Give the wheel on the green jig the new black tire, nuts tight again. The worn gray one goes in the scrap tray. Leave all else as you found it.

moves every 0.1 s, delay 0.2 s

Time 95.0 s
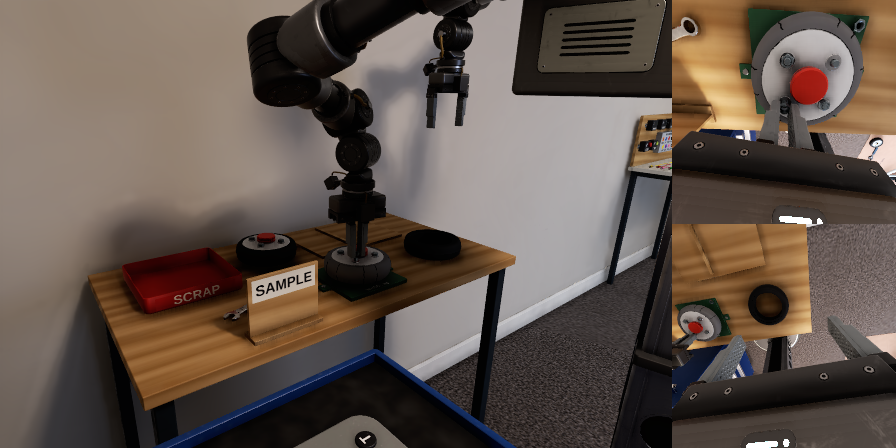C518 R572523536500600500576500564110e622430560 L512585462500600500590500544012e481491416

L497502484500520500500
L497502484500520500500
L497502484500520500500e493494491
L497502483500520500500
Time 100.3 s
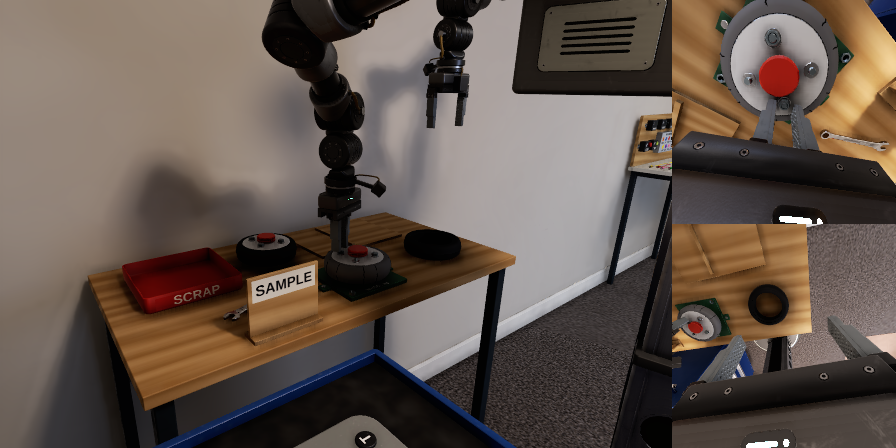C518 R572523536500600500576500564110e622430560 L503586474500600500449500414021e486477430

hold
hold
L500499500500500500479
hold
hold
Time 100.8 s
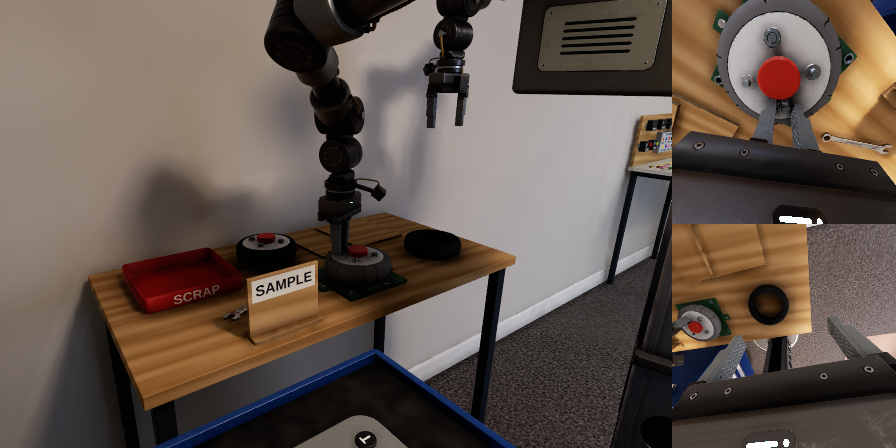C518 R572523536500600500576500564110e622429560 L503588474500600500449500414021e487478430

hold
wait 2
L500500500500482500500
L500500499500463500500
L500500499500451500500
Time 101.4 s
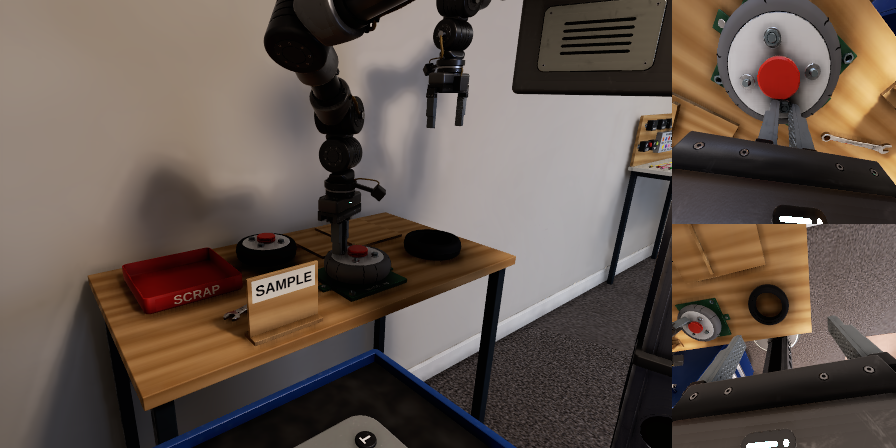C518 R572523536500600500576500564110e622429560 L503588474500600500449500414014e487478430

L500500499500450500500
L500500499500450500500
L500500499500457500510e498510493
L500500500500491500505
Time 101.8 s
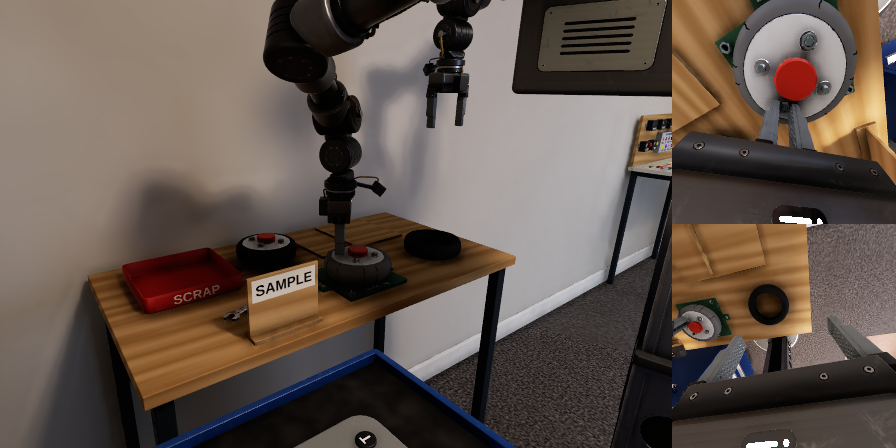C518 R572523536500600500576500564110e622429560 L503588474500600500502500400014e486483427

L500500501500530500500
L500499501500555500500
L501500501500561500500e504482513
L501500501500562500500
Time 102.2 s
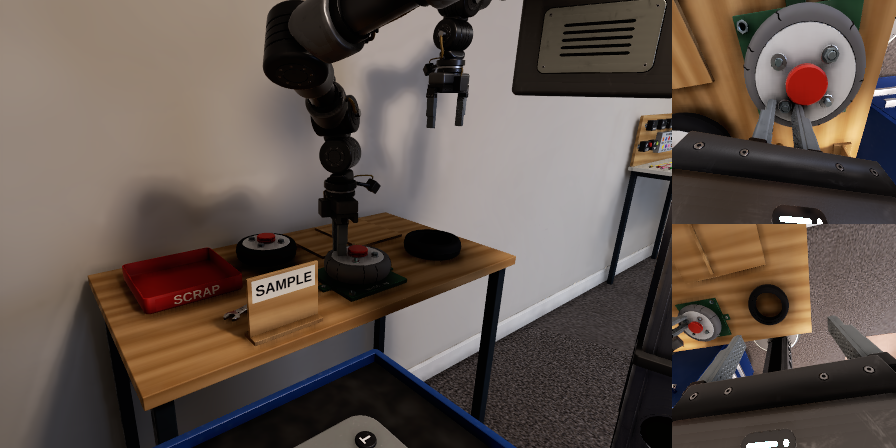C518 R572523536500600500576500564110e622430560 L503588474500600500519500402019e486484426

L500500501500555500489e502490505
L500500500500516500500
L500500499500472500500
L500500498500445500500
